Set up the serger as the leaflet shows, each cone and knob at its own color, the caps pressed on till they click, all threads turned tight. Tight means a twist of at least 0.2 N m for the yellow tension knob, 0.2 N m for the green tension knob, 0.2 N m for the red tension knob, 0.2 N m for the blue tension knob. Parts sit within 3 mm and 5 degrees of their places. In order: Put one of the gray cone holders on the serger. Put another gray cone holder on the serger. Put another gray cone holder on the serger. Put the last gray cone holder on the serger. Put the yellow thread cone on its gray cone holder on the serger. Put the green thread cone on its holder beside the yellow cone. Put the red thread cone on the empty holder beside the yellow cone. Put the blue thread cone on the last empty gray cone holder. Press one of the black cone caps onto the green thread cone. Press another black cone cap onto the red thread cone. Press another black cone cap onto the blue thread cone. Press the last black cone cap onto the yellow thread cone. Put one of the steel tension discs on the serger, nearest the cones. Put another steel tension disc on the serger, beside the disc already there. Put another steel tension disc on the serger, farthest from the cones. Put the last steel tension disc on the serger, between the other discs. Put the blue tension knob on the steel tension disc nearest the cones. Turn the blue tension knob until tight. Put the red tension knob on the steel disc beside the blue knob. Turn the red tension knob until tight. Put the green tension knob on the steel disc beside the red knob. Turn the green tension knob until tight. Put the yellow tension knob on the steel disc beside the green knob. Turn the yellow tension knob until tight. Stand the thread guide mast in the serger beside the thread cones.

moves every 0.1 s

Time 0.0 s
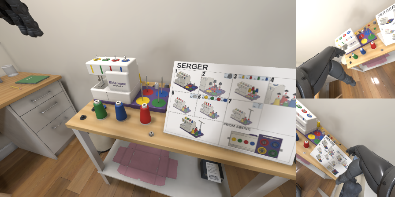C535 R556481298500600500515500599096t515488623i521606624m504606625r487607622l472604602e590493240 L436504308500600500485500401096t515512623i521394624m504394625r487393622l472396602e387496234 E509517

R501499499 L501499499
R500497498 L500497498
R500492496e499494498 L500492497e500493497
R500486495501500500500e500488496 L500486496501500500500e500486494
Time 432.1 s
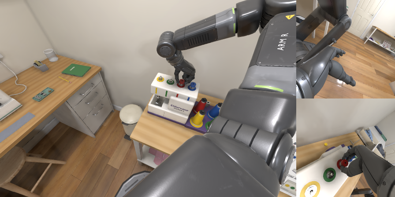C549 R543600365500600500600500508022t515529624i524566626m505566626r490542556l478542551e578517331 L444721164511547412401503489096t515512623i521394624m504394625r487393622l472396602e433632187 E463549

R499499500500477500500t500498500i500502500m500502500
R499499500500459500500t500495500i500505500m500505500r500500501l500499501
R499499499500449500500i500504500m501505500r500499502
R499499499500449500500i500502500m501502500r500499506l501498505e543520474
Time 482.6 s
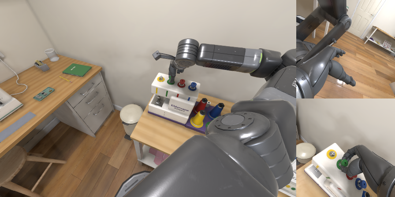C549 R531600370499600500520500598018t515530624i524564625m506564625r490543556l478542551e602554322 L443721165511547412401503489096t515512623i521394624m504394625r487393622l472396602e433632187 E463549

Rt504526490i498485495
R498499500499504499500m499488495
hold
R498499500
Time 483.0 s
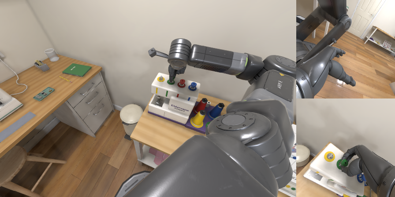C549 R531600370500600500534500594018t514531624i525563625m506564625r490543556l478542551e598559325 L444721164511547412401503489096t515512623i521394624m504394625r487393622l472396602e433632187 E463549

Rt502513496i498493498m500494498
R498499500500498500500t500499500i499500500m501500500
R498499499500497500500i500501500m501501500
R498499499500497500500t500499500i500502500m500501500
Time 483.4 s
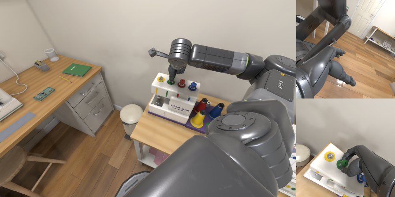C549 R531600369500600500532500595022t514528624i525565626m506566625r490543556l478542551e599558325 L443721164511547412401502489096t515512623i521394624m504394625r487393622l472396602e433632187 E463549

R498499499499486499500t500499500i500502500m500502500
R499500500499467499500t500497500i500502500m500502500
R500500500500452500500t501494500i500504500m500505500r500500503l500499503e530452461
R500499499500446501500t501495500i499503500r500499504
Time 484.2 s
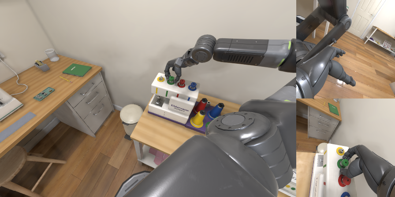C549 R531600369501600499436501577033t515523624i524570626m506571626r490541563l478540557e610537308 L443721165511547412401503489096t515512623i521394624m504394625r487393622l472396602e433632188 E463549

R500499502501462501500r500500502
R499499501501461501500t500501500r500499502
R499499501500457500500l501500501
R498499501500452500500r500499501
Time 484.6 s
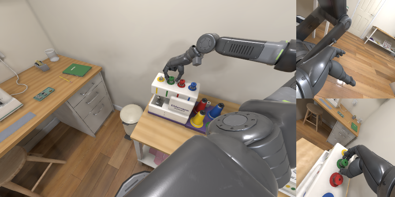C549 R531600370500600500406500534032t515523624i524570626m506571626r490541565l478540558e609542311 L443721165511547412401503489096t515512623i521394624m504394625r487393622l472396602e433632188 E463549

R497499501500446500500
R497499501500444500500l500499501
R498500501500443499500
R498500500500443499500
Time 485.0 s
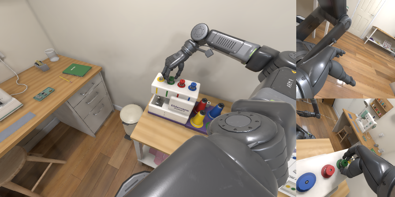C549 R531600370499600500408500462032t515524624i524570626m506571626r490540566l479539560e600556324 L443721164511547412401503489096t515512623i521394624m504394625r487393622l472396602e433632187 E463549

R498499500500455499500
R498499500500475499500
hold
R500500500
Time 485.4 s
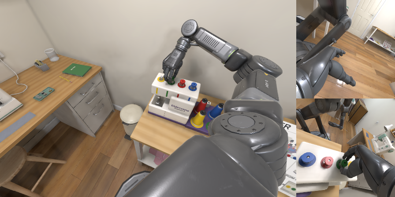C549 R531600370500600500431500428032t515524624i524570626m506571626r490540566l479539560e591563331 L444721164511547412401503489096t515512623i521394624m504394625r487393622l472396602e433632187 E463549

hold
Rt500503500i500496500m500497500
R498500500500501500500t500505500i500494500m500495500
R498500499500502500500i500494500m500494500
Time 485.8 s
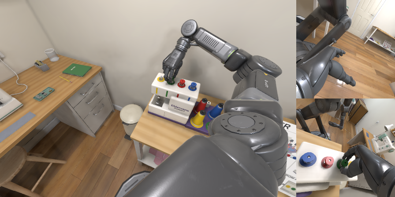C549 R531600370500600500430500428026t515526624i524567626m506568626r490540566l479539560e591563331 L444721164511547412401503489096t515512623i521394624m504394625r487393622l472396602e433632187 E463549

R499499499500503500500t500504500i500495500m500494500
R499499500500503499500t500501500i500498500m500499500
R499499500500503499500t502517495i498491497m500493497r500500499l500500499
R499500500500506500500t504532487i497483493m499485492r500500497l501500497
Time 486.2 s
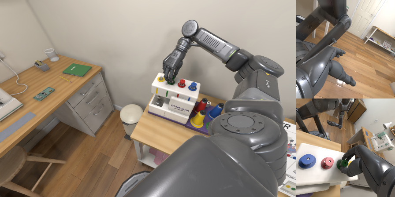C549 R531600370500600500428500431021t515529624i524564626m506565626r490540566l478539560e592562331 L444721164511547412401503489096t515512623i521394624m504394625r487393622l472396602e433632187 E463549

R499499500500522500500t505539481i497479491m499481490
R499499500500540500500m499482491r500500497l501501497
R499499499500552500500t506538481i496479491r500500497l501501497
R499499499501555500500t507536482i495480492r500500497
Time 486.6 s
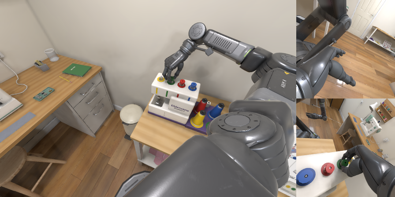C549 R531600370501600500405500469017t513531624i525563625m505563624r490540562l479540556e601554322 L443721164511547412401503489096t515512623i521394624m504394625r487393622l472396602e433632187 E463549

R499499499501554500500t506533485i496481493m500484493r500500497l500500498e526464465
R499499500500552500500t506529488i498482494m501486494r500500497l500500498
R498499500500548501500t505527489i498483494m501487495l500500498e512469475
R498499500501542501500t504525490i497484494m501488495r500501498l500501498
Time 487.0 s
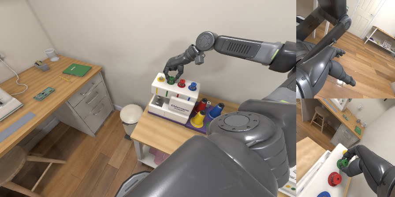C549 R531600370500600499408501538018t515531624i525564626m505564625r490540559l479540553e609542311 L443721165511547412401503489096t515512623i521394624m504394625r487393622l472396602e433632187 E463549

R498499499501539500500t503522492i497485495m500489496
R498499499500538500500t503521492i497486495m500490495
R498499499500538500500r499501499l500501499e499498500
R498499500500539500500m500490496e500514506
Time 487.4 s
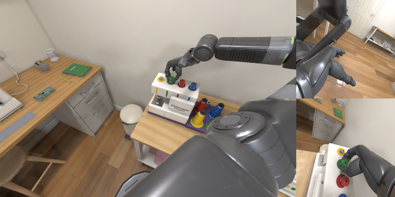C549 R531600370500600500438500579018t514531624i524564625m506564625r490541557l479541551e609535308 L444721164511547412401503489096t515512623i521394624m504394625r487393622l472396602e433632187 E463549

R498499500500544500500t505526490i497484494m500487495r500501499
R498499500500550500500t506533485i497480492m500483492r500502499
R498499501500553499500t506534484i497479492
R498499500500552499500
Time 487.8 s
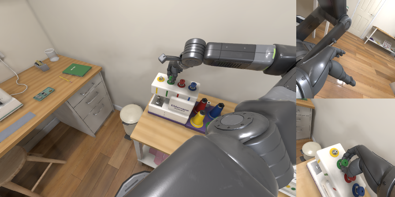C549 R531600370499600500497500600018t514531623i525563625m507564625r490543556l478542551e605547317 L443721164511547412401503489096t515512623i521394624m504394625r487393622l472396602e433632187 E463549

R498498500500535499500t506533485i495481493m499484493
R498498500500516499500
Rt506530487i496483494m499485494
Rt505529488m499487494
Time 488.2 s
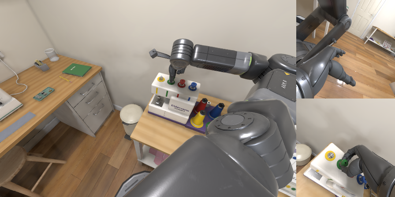C549 R531600369500600500528500596018t515531624i523564626m506564625r490543556l478542551e600557324 L444721164511547412401503489096t515512623i521394624m504394625r487393622l472396602e433632187 E463549

Rt505527489i498483494m499488495
Rt504525490i497484494
Rt504524491m500489496
hold
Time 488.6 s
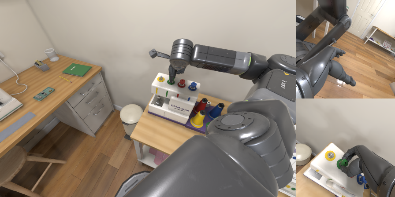C549 R531600369500600500528500596018t515530624i524564626m505564625r490543556l478542551e600557324 L443721164511547412401503489096t515512623i521394624m504394625r487393622l472396602e433632187 E463549

R499498500m500489495
hold
hold
R498498500500499500500t502513496i499492498m500495498
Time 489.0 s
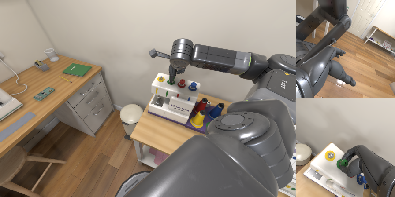C549 R531600369500600500528500596018t515530624i524564626m505563625r490543556l478542551e600557324 L443721164511547412401503489096t515512623i521394624m504394625r487393622l472396602e433632187 E463549

R498498499500498500500t499500500i501500500m500500501
R498498499500497500500t500499500i500501500m500501500
R498498500500494500500t500499500i499501500m500502500
R499499500500478500500t500498499i499501499m500502499
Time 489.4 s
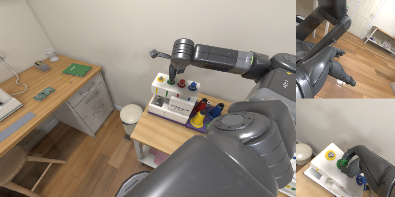C549 R531600369500600500523500597023t515528624i524566626m505566626r490543556l478542551e601556323 L443721164511547412401503489096t515512623i521394624m504394625r487393622l472396602e433632187 E463549

R499499500500461500500t500497500i500502500m500502500
R500499499500450499500t500494500i500505500m501505500r500499504l500499503e522450463
R500499499499448500500t500496501i500503500m501503500
R500500501500452501500m501502500r500497504l501498506
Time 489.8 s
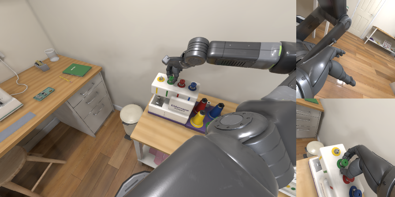C549 R531600369501600499465501594032t515523624i524570626m506570625r490542559l478541553e608539311 L443721165511547412401503489096t515512623i521394624m504394625r487393622l472396602e433632188 E463549

R499499502500457501500r500499505
R499499502500461501500r500499505l500500503
R499499502500462501500r500500504l500500502
R499499502501462501500l500500502
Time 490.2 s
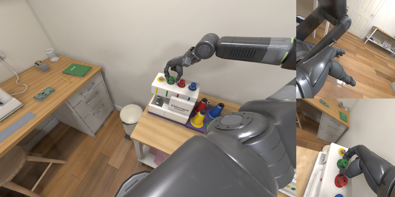C549 R531600370500600499421501562032t515523625i524570626m506570625r490540565l478540558e610536308 L443721165511547412401503489096t515512623i521394624m504394625r487393622l472396602e433632188 E463549

R498499501501460500500e498526512
R499500500500454499500r500500501
R498499501500448500500
R498500501500446500500
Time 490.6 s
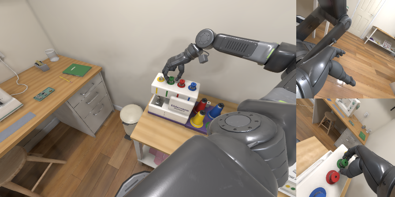C549 R531600370500600500400500506032t515523625i524570626m506570625r490540566l479539559e606547315 L443721165511547412401502489096t515512623i521394624m504394625r487393622l472396602e432632188 E463549

R497499501500447500500
R498500500500446499500
R498499501500456499500
R499499501500475499500
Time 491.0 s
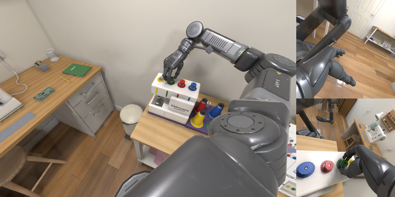C549 R531600370499600500419499441032t515523625i524570626m506570625r490540566l479539559e595560328 L443721164511547412401503489096t515512623i521394624m504394625r487393622l472396602e433632187 E463549

R499499500500491499500
R500500499
hold
hold
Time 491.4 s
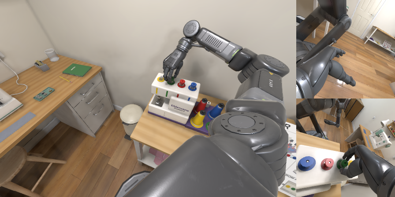C549 R531600370500600500424500435032t515523625i524570626m506570625r490540566l479539559e593561330 L443721164511547412401502489096t515512623i521394624m504394625r487393622l472396602e433632188 E463549

hold
hold
R499501500
hold
hold
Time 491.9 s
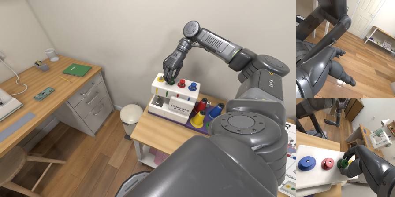C549 R531600370500600500424500435032t515523625i524570626m506570625r490540566l479539559e593561330 L443721164511547412401503489096t515512623i521394624m504394625r487393622l472396602e433632187 E463549

hold
R498499501500501500500t500506500i500495500m500495500
R498498500500502500500
R498498500500503500500t500505500i500494500m500495500
R498499500500503500500t500505500i500495500m500495500
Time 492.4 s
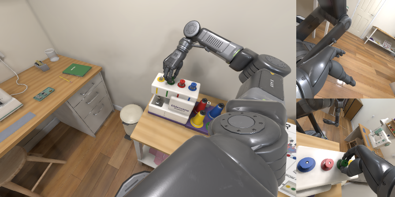C549 R531600370500600500422500437023t515528625i524565626m506566626r490540566l479539559e594561329 L443721164511547412401503489096t515512623i521394624m504394625r487393622l472396602e433632188 E463549

R499499500500503500500t500508498i499496499m500496499
R499499500500506500500t502524491i498489496m499489495r500500497l500500498
R499500500500522500500t505538482i497482492m499482491
R498499500500540500500t505536483r500500497l501500497
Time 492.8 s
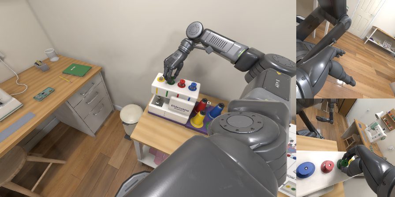C549 R531600370500600500411500453018t515531624i524564625m506564625r490540563l478539557e597559327 L444721164511547412401503489096t515512623i521394624m504394625r487393622l472396602e433632187 E463549

R499499500500551500500t505536483i497481493r500500497
R499499500500553500500t505537481i497480492m499482490r500500497l501501498e529467465
R498499500500551500500t505536482i497481493m499482491r500500497l500501498
R498499500501550500500t504532485i498482493m499484492r500500497l500500498
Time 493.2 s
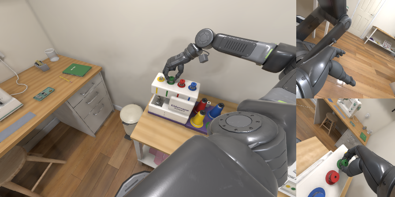C549 R531600370500600499402501521018t515531624i523564625m506564625r490540560l479540555e607547314 L443721165511547412401503489096t515512623i521394624m504394625r487393622l472396602e433632187 E463549

R498499500501547500500t504531486i498483494m500485493l500500498
R498499500500542500500t503530487r500501497l500501498
R498499500500540501500t503529487i497484494l500501498
R498499500500540500500t503529488m500486494l500501498
